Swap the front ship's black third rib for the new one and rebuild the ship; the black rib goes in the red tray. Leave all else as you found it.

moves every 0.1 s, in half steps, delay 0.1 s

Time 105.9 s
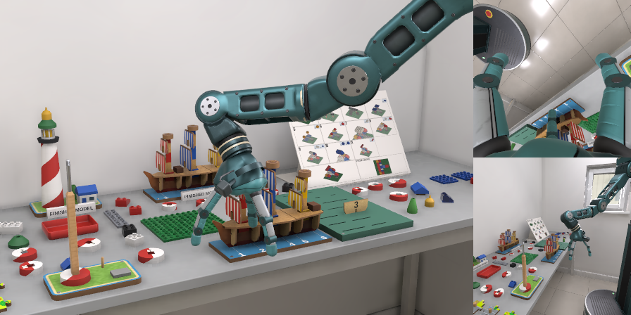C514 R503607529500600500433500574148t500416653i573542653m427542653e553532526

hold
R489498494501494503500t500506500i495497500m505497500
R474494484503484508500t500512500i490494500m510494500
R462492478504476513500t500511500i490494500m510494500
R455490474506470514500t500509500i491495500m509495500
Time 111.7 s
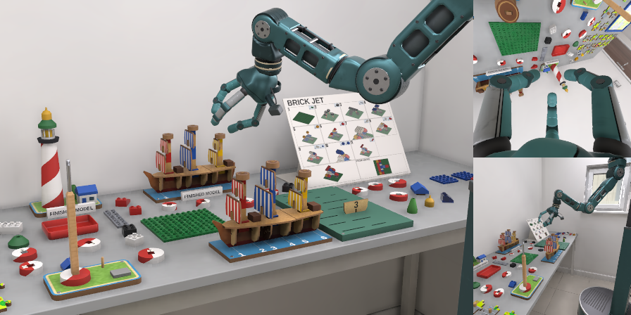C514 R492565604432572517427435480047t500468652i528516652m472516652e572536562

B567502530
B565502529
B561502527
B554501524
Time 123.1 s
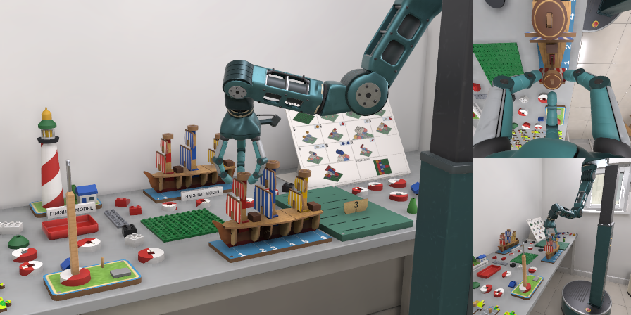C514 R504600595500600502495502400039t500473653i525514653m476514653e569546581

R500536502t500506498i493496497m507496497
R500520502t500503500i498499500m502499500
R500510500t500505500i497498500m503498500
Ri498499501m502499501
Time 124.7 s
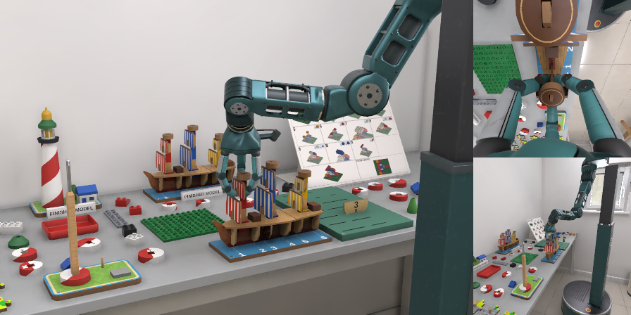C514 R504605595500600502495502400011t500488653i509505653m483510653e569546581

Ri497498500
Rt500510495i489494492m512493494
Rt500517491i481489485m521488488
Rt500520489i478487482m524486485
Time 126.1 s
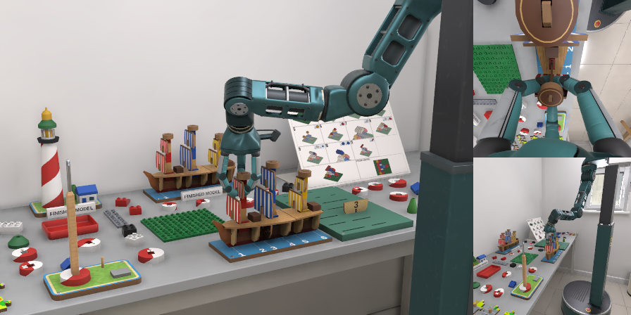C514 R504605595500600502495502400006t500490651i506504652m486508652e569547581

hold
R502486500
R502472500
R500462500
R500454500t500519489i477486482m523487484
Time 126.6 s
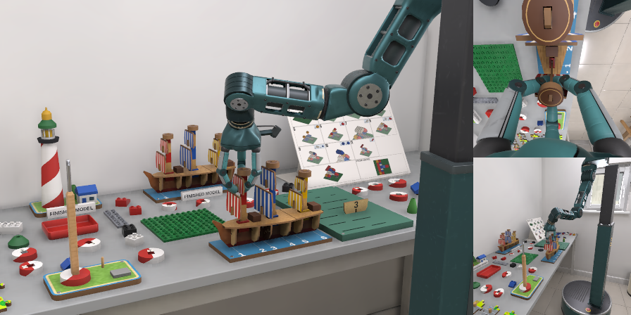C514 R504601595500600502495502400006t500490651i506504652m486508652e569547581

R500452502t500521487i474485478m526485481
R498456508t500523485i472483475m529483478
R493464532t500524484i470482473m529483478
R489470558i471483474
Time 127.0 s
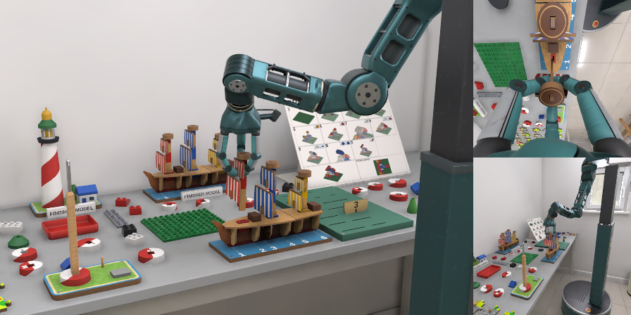C514 R503592598500600502495502400005t500491651i506504652m487508651e567546582

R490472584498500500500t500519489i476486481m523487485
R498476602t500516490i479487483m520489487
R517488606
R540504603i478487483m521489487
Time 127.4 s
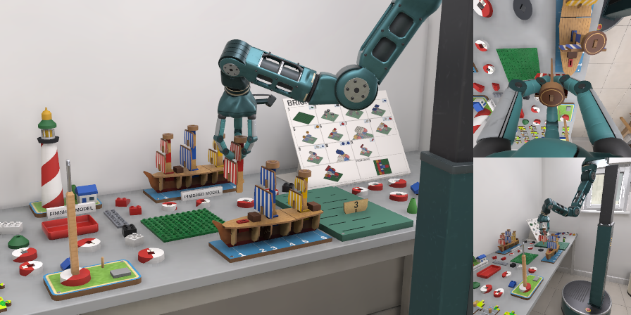C514 R502587615500600501495501400005t500491651i506504652m487508651e565545588

R560518591500500500500t500518489i477486481m522488485
R572524584t500517490i478486483m521489487
R578530576500500502500i478486483m521489487
R580532574i478486483m521489487
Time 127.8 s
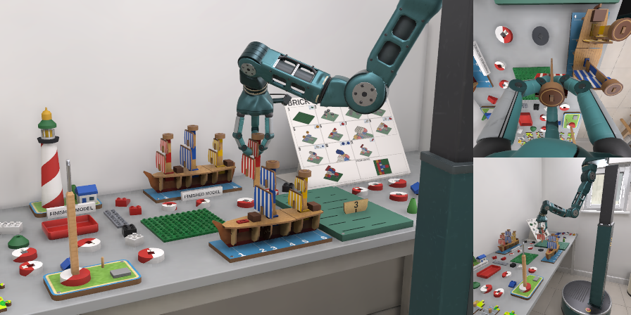C514 R515591634500600500495500400005t500491651i507504652m487508651e573548595

R580532574500500500500
R580530576
R580528576500500500500
R580528576
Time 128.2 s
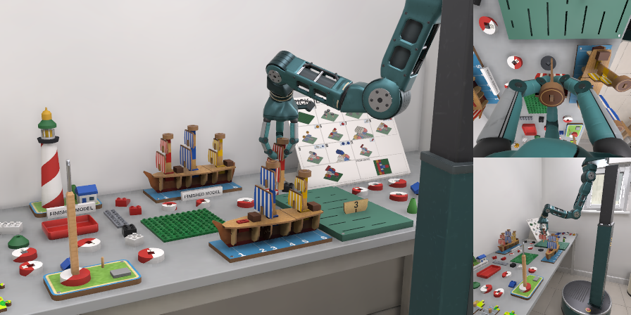C514 R532598650499600499495499400005t500491651i507504652m487508651e585552597

R576526578
R576524582t501518489i477485481m522488485
R572522584500498502500t501520487i474484478m525487483
R568522582t501523485i471482474m528485480
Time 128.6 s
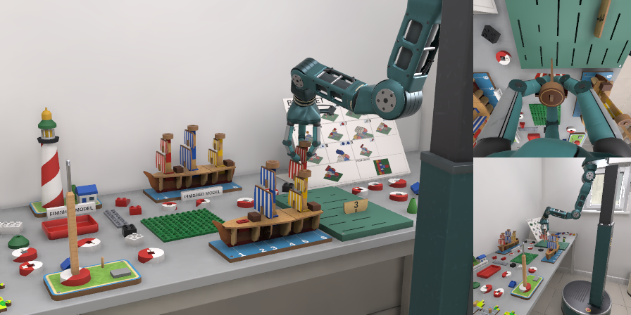C514 R548603666499600499495499400005t500491651i506504652m487508651e591553600

R554518569t501524484i471482473m529484478
R539518553t501524484i471482473m529485478
R519520528t501524484i471482473m529485478
R506524508t501521486i474483477m527486481
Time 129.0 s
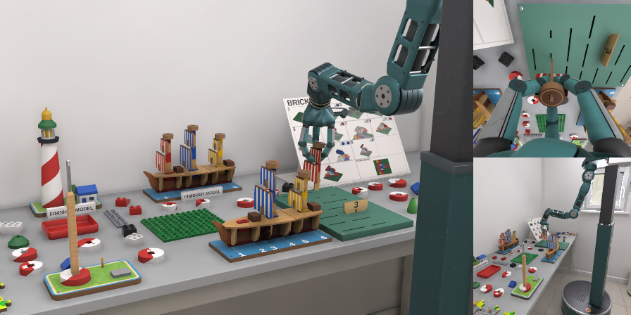C514 R559608680498600498496498400004t500491651i506504651m487508651e593551607

R500518498t501516490i479486483m521490487
R500506498502500500500t501516490i479486483m521490487
R500500500t501517490i479486483m521490487
Rt501517490i478486483m521490487
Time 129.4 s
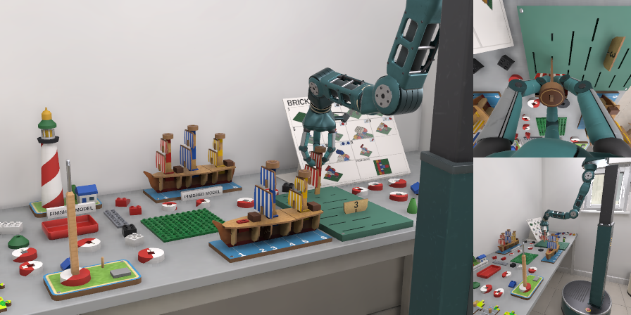C514 R559610680498600499496499400005t500491651i506504652m487508651e593551607

Rt501517490i478486483m521490487
Rt501517490i478486483m521490487
Rt501517490i478486482m521490487
Rt501517490i479486482m521490487
Rt501517490i479486482m521490487
Rt501517490i479485483m521490487
Rt501517490i479485483m521490487
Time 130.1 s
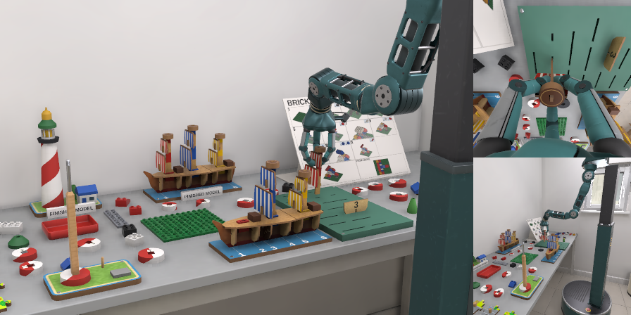C514 R559610680498600499496499400005t500491651i507504651m487508651e593551607

Rt501517490i479485483m521490487
Rt501517490i479485483m521491487
Rt501517490i479485483m521491487
Rt501517490i479485483m521491487
Rt501517490i479485483m521491487
Rt501517490i478485483m521491488
Rt501517490i478485483m521491488
R500502500t501517490i478485482m521491487
Rt501517490i478485482m521491487
Rt501517490i478485482m521491487
Rt501517490i478485482m521491487
Rt501517490i478485482m521491487
Rt501517490i478485482m521491488
Rt501517490i478485482m521491488
Rt501517490i478485482m521491488
Rt501517490i478485482m521491488
Rt501517490i478485482m521491488
Rt501517490i478485482m521491488
Rt501517490i478485482m521492488
R502500498500498500500t501517490i478485482m521492488
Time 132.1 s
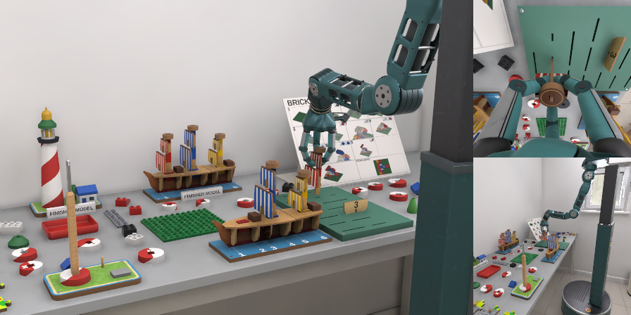C514 R559611680498600499496499400005t500491651i507504651m487508651e593551607

R502504498500496500500t501517490i478485482m521492488
R502506498500494500500t501517490i478484482m521492488
R500508498t501517490i478484482m521492488
R500508498t502517490i478484481m521492488
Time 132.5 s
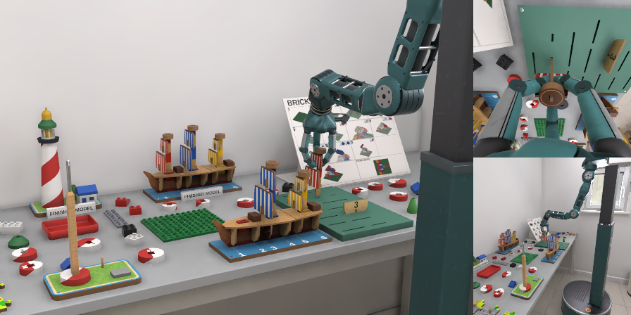C514 R559612680498600499499499400005t500491651i507504651m487508651e594552606

R500506500t502517490i477484481m521492488
Rt502517490i477484481m521492488
R500502500t502517490i477484481m521492488
R500506500t502517490i477484481m521492488
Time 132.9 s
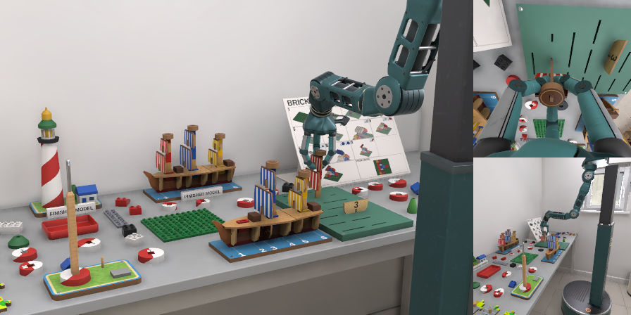C514 R559613680498600499499499400005t500491651i507504651m487508651e594552606

R500510500t502517490i477484481m521492488
R500510500t502517490i477484481m521492488
R500510500t502517490i477484481m521492488
R500508500t502517490i477484481m521492488
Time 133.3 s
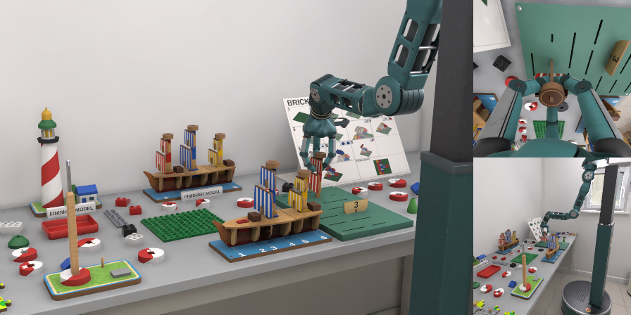C514 R559615680498600499499499400005t500491651i507504651m487508651e594552606

R500504500t502517490i477484481m521492488
R500502500t502517490i477484481m521492488
Rt502517490i477484481m521493488
Rt502517490i477484481m521493488
Rt501509496i488491492m511496495
R498500498502500498500t500499500i499500500m501500500
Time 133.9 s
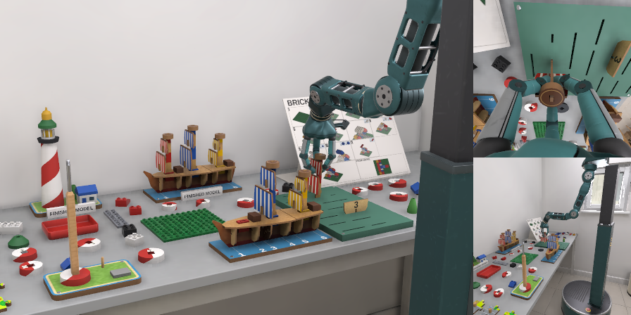C514 R559616680498600499499499400005t500491651i507504651m487508651e594552606

R494500498502502494500i501500500m499500500
R492502496504502490500t500499500i501501500m499501500
R490502496506504490500t500499499i501501499m499501499
R490502496506504490500t500498499i502501499m498501499
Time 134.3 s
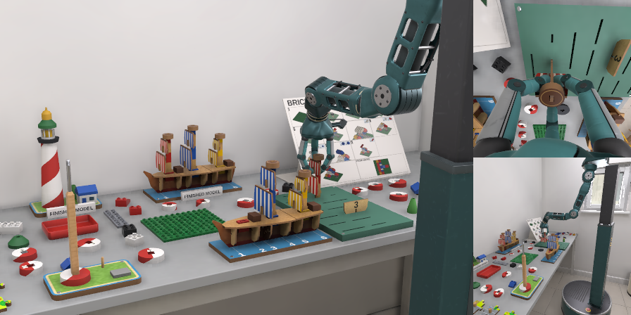C514 R558616679504600502498502400010t500488652i509505652m484509652e592551606

R490502496504502490500t500489500i511507500m492505500
R492500496504502490500t500483501i518510500m487507501
R494500498t500481501i519511501m484509501
R496500500502500496500i512507501m490506501
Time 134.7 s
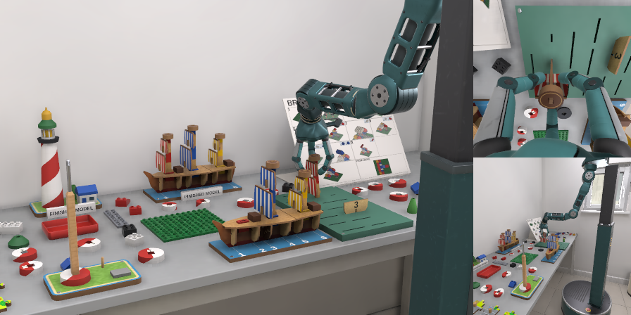C514 R556616678510599505496506400036t500475652i521512652m475515652e590551606

Rm496502500
R500500500m501499500
hold
Rm502499500
hold
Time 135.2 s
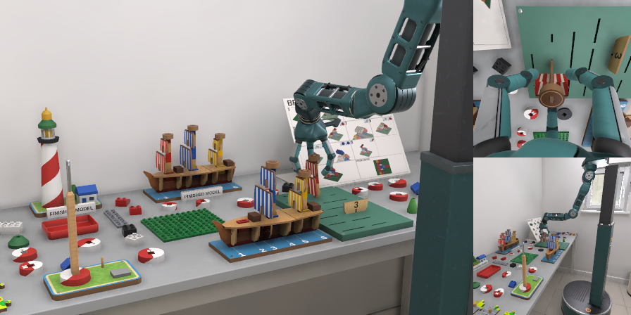C514 R556616678511599506497506400052t500466652i529517653m469518652e590551606

R498490500
R496472498
R494450496
R492434496
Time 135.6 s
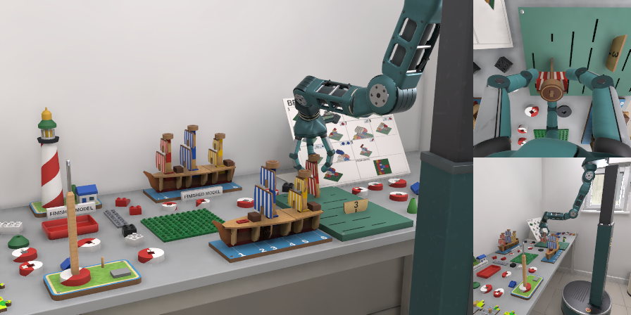C514 R555612678511599506497506400052t500466652i529517653m470517652e590551606

R488434492t500501500i497498499m502499500
R486448484t500508498i489494496m510494497
R477458465498498500500t500502500i497498499m502499500
R465458443496498500500t500508498i490494497m510494497
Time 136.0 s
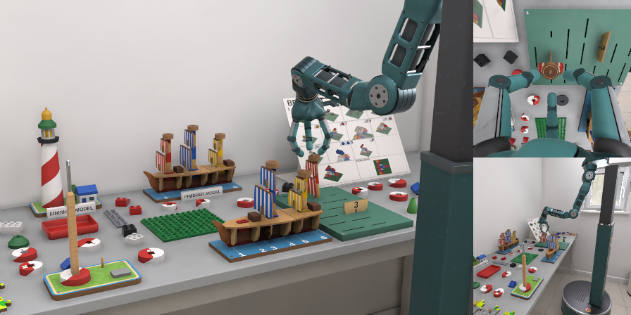C514 R552599674511599506497506400039t500470651i523513650m476514651e589551604

R456454427496496502500t500497501i505503502m496502501
R450454417496494504500
R450456415498494506500
R450458413500496510500m497502501
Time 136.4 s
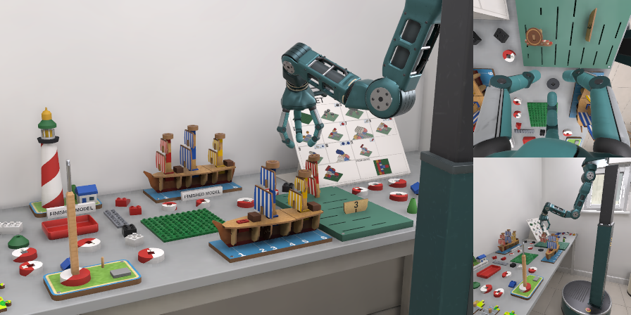C514 R543590660509600504500504400045t500468652i526515652m474515652e588552600

R452460413500496512500
R452460411502494514500
R452464407502496514500
R456470403502498514500
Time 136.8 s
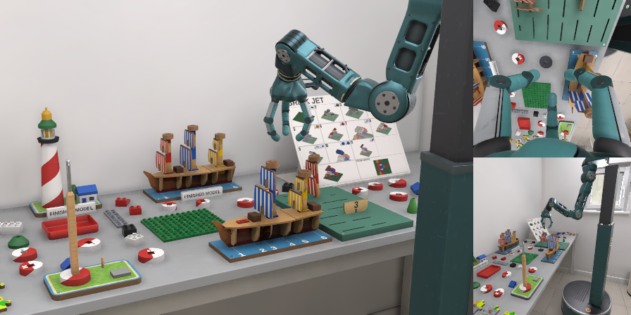C514 R533582641499600507503507400048t500468652i528516652m472516652e588553594

R460482403500500512500
R464496399498504506500
R468514401494508498500
R474530407488510492500
